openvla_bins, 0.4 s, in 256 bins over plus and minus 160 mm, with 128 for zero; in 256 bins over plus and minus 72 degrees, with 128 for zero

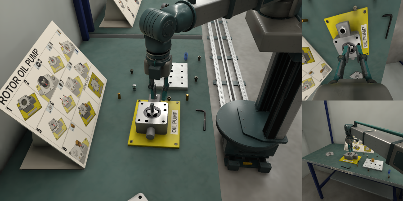R 24 -20 768, 3 74 67, 96 16 -22, 20. Base. Camera 1477, -3 -74 -67

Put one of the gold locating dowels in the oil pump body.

176 114 174 128 132 131 75 128 128 128
